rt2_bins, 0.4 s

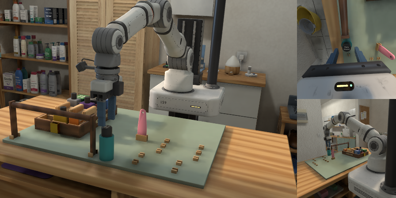R 769 -50 139, 0 0 -100, -100 1 0, 52. Base. Camera 1525 320 440, -92 -30 -27, -32 95 5

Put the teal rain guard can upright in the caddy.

0 127 128 112 128 128 128 134 128 128 128
